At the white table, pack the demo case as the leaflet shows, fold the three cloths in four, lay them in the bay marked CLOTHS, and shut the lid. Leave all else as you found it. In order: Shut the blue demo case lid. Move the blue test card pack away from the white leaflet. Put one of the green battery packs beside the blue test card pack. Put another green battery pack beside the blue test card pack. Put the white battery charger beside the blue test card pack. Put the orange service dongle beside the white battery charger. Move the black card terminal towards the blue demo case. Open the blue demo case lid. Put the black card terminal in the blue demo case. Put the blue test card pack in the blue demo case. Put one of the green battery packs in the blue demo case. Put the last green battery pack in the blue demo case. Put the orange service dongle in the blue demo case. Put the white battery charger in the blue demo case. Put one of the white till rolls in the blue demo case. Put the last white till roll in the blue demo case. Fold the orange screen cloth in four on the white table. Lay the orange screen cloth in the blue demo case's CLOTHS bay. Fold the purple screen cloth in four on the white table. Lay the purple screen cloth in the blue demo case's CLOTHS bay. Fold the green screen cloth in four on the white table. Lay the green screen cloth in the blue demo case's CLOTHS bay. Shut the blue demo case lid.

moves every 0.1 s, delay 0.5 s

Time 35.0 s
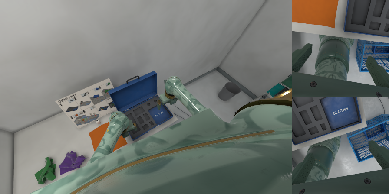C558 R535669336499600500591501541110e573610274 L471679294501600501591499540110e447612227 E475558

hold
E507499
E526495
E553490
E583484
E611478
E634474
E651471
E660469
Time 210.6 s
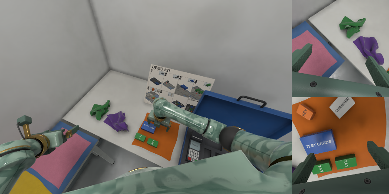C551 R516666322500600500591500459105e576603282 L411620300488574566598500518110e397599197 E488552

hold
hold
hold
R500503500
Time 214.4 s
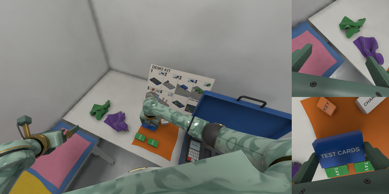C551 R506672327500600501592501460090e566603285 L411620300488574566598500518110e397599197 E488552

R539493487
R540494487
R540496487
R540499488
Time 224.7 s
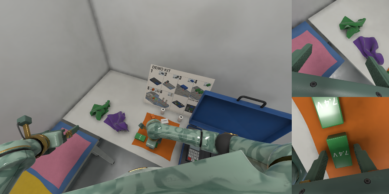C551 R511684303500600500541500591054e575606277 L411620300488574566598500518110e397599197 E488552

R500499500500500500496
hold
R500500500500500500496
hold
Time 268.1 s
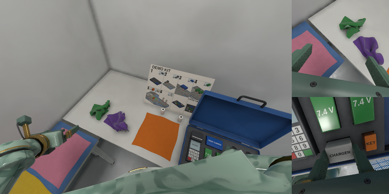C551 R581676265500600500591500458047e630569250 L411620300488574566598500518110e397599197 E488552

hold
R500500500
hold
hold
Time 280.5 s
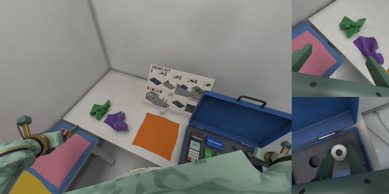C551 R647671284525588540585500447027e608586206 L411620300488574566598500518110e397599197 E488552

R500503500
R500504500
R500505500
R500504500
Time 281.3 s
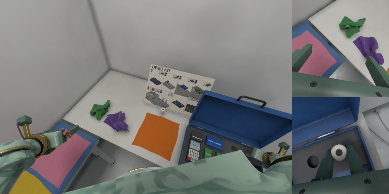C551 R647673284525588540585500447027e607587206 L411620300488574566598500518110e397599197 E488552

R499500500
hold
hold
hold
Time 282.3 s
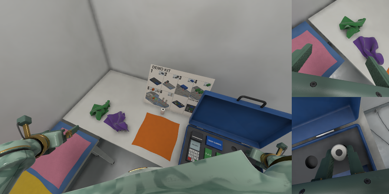C551 R647675284525588540585500447027e607588207 L411620300488574566598500518110e397599197 E488552

R499494497
R496487494
R491480492
R485475492
R476476496500499500500
R468481503500498500500
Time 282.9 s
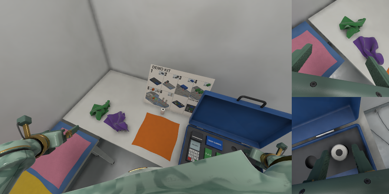C551 R647676284525588540585500447046e607588207 L411620300488574566598500518110e397599197 E488552

R463486509500498500500
R460489511500497500500
R458490512500497500500
R457490513500498500500
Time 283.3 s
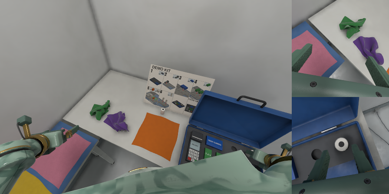C551 R644669282525588540585500447046e605584200 L411620300488574566598500518110e397599197 E488552

R458492514500498501500
R459495516500497501500
R460497518500497500500
R460499519500498500500
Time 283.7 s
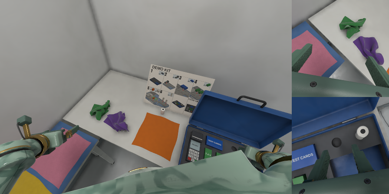C551 R627660284524588541587500450046e598586196 L411620300488574566598500518110e397599197 E488552

R459500519500498500500
R459500519500497500500
R459500519500497500500
R460500519500497500500
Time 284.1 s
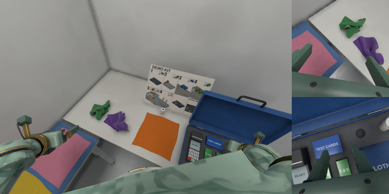C551 R608657291522588542588500453046e589593198 L411620300488574566598500518110e397599197 E488552

R460500519e478514519
R460500519500498501500
R460500519500497501500
R459500519500497500500
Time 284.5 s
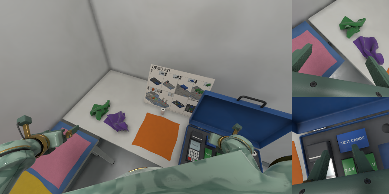C551 R590656300521588543590500457046e579602204 L411620300488574566598500518110e397599197 E488552

R460500519500497500500
R460500520e482508524
R463502523500498500500e492507528
R467505526500497500500e497507532
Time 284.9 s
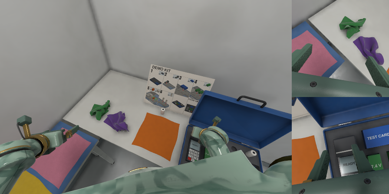C551 R572656309519588543592500460046e568609213 L411620300488574566598500518110e397599197 E488552

R472508530500497501500e495506535
R476510534500497501500e491504536
R477511536500497501500e490501538
R479512536e491499538
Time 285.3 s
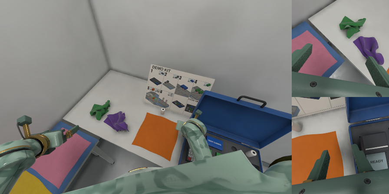C551 R556656316517588544593500463046e558613223 L411620300488574566598500518110e397599197 E488552

R481512535500498500500
R482510532500497500500
R486507523
R491505514
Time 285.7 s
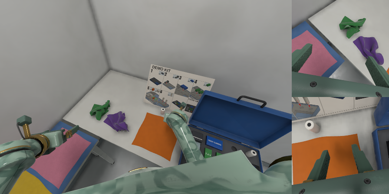C551 R541660331516588544595500467046e555616238 L411620300488574566598500518110e397599197 E488552

R496502506500499501500
R499500502
hold
hold
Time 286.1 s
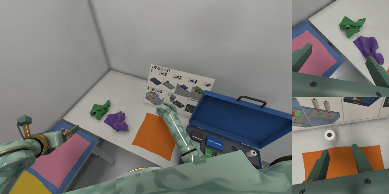C551 R532665347515588545596499471046e551614255 L411620300488574566598500518110e397599197 E488552

R500503501
R501507503
R502512506
R502516509
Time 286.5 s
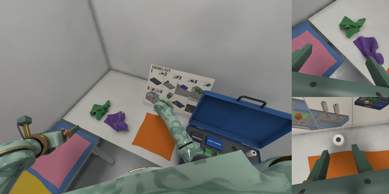C551 R529667351513588545596500472046e549614259 L411620300488574566598500518110e397599197 E488552

R502517510
R503517509
R502514507
R501511506
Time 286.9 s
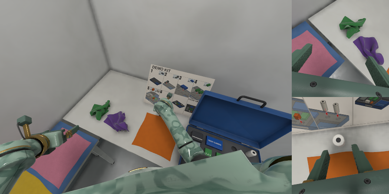C551 R530668352513588545596500472046e550613260 L411620300488574566598500518110e397599197 E488552

R501507504
R501503502
hold
hold
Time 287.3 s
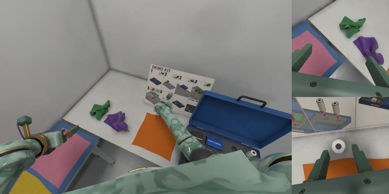C551 R531676356514588545596500472046e551612266 L411620300488574566598500518110e397599197 E488552

hold
R500500500500500500496
hold
hold
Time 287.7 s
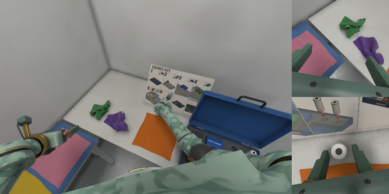C551 R531680358513588545596500472046e551611269 L411620300488574566598500518110e397599197 E488552

R500500499500500500496
hold
R500500500500500500496
hold
R500499500500500500496
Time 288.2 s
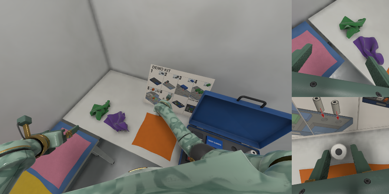C551 R531680358513588545596500472042e551611269 L411620300488574566598500518110e397599197 E488552

hold
R500500499500500500496
hold
R500500500500500500496
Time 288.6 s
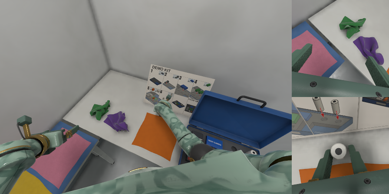C551 R531680358513588545596500472034e551611269 L411620300488574566598500518110e397599197 E488552

hold
hold
hold
hold
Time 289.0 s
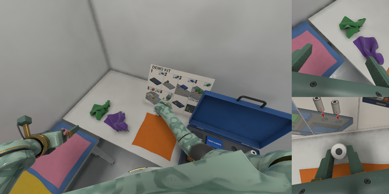C551 R531680358513588545596500472027e551611269 L411620300488574566598500518110e397599197 E488552

R500493499
R500486496
R502478490
R504472484500501500500e503507478
R508473475500502500500e504507471
R512477468500503500500e504507464
R515479464500504500500e504505462
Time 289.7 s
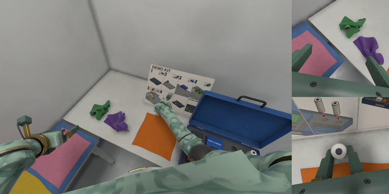C551 R531679357513588545596500472027e551611268 L411620300488574566598500518110e397599197 E488552

R517481463500504499500
R520484465500504499500
R525488468500504499500
R531493471500504500500
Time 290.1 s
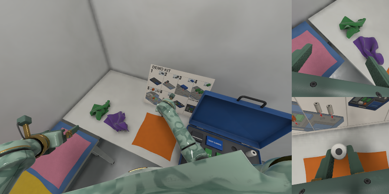C551 R534666348513588545596500470027e552614258 L411620300488574566598500518110e397599197 E488552

R536497473500504500500
R538499474500504500500e523496473
R538499475500504500500e524494475
R538499476500504499500e523492475
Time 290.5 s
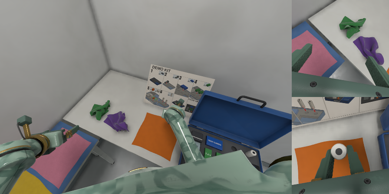C551 R541659333516588544594500465027e554616242 L411620300488574566598500518110e397599197 E488552

R538498476500504499500
R538499476500504500500
R538500477500504500500
R540501479
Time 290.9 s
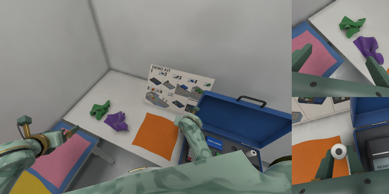C551 R557657321519588543591501460027e561614228 L411620300488574566598500518110e397599197 E488552

R541501482500502500500
R542502484500503500500
R542503484e527483487
R541503485499502499500e528482488
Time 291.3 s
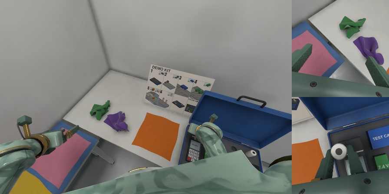C551 R574657310521588542589500454027e571610216 L411620300488574566598500518110e397599197 E488552

R542503485500502499500
R542504485500502500500
R541503486500502500500
R541505488
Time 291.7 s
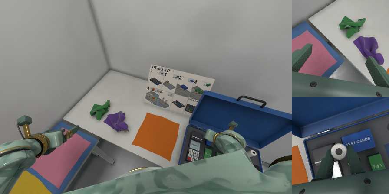C551 R592658302523588541587501451027e582604208 L411620300488574566598500518110e397599197 E488552

R539509491500501500500
R533514496500501500500
R526518500
R516518502
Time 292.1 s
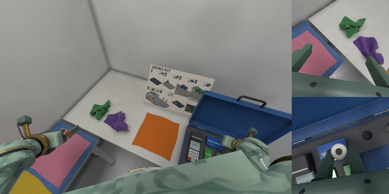C551 R611659295524588540586500448027e593595203 L411620300488574566598500518110e397599197 E488552

R507514502
R502510500
R500506499
R499503500
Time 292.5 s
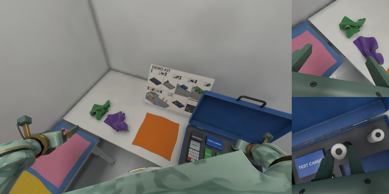C551 R625663291525588540585500447027e601589203 L411620300488574566598500518110e397599197 E488552

hold
hold
hold
hold
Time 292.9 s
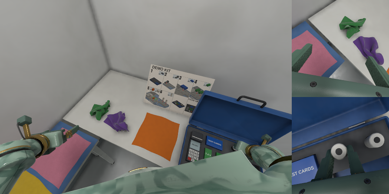C551 R630671292525588540585500447027e603591206 L411620300488574566598500518110e397599197 E488552

R500501499
R500502499
R499502499
R499502500
R500502500
R500503500
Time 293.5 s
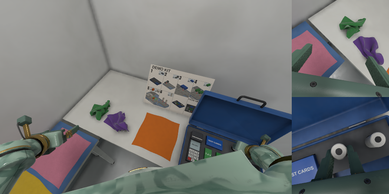C551 R630671292525588540585500447027e602591206 L411620300488574566598500518110e397599197 E488552

R500504500
R500504500
R500504500
R500504500
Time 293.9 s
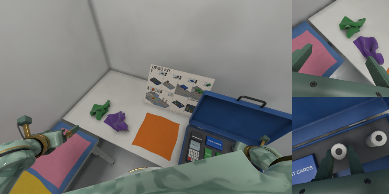C551 R630672292525588540585500447027e602592207 L411620300488574566598500518110e397599197 E488552

R500504500
R500503500
R500502500
hold
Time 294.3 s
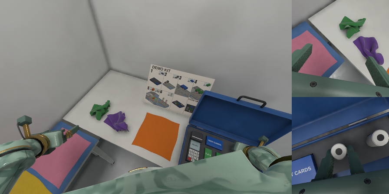C551 R630674292525588540585500447027e601592207 L411620300488574566598500518110e397599197 E488552

hold
R500502499500500500519
hold
hold
hold
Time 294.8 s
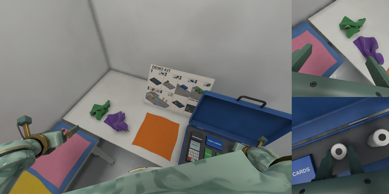C551 R630676292525588540585500447027e601593208 L411620300488574566598500518110e397599197 E488552

hold
R500499500
hold
hold
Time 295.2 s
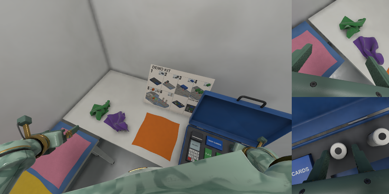C551 R630676291525588540585500447046e601593208 L411620300488574566598500518110e397599197 E488552

R499495498
R496488495
R492480490499500501500
R488473486499499501500
R481472485498498501500
R474474485497496502500
R469477485496495502500
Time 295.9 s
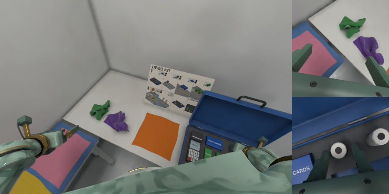C551 R629674291525588540585500447046e601593207 L411620300488574566598500518110e397599197 E488552

R466478485495495503500
R467480486495495503500
R470483487495495502500e495493490
R477487491496496502500e491499492
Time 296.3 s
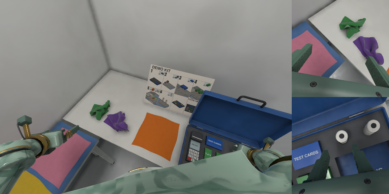C551 R622663285523589538586500449046e600587199 L411620300488574566598500518110e397599197 E488552

R486492494498497502500e491501494
R494496497e495501497
R498499499
hold
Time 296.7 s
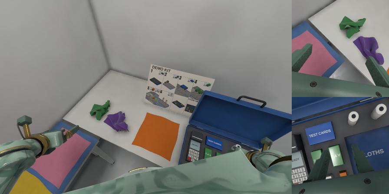C551 R610654279518592534589500455046e599581192 L411620300488574566598500518110e397599197 E488552

hold
R500500501
hold
R500500501 B500500498
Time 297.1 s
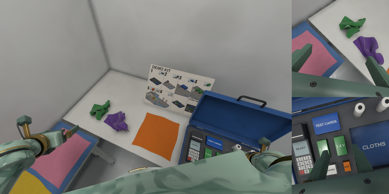C551 R603650276514594532591500459046e595581189 L411620300488574566598500518110e397599197 E488552

R499500502500499500500 B501501496
R499500503 B501501495
R498499504500499500500 B501501494
R498500505500498500500 B501501492
R499500505500498500500 B502501490
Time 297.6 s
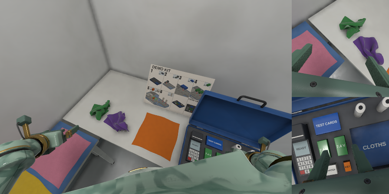C551 R603650277514594532591500459046e595581189 L411620300488574566598500518110e397599197 E488552

R499500506500498500500 B502502489
R497499507500497500500 B502502488
R496499508500497500500 B502502487
R497500508500497500500 B503502486
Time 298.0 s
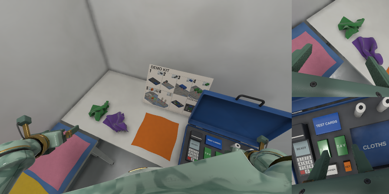C551 R602650278513594532592500461046e596581190 L411620300488574566598500518110e397599197 E488552

R497500508500497500500 B503503485
R496500510500497500500 B503503483
R495500510500497500500 B503503482
R496500510500496500500 B503503481
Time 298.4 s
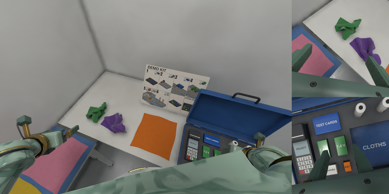C551 R601650281512594532593500464046e598583193 L411620300488574566598500518110e398599196 E488552

R496500510500496500500 B503503481
R495499511500496500500 B504503480
R494499512500496500500 B504503478
R493500512500495500500 B504503478
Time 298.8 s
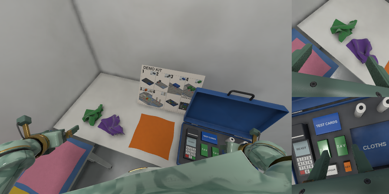C551 R600650285511594533595500469046e600584197 L411620300488574566598500518110e398599196 E488552

R493500511500495500500 B504503478
R494499511500496500500 B504503477
R493499512500496500500 B504504476
R492500512500495500500 B504504477
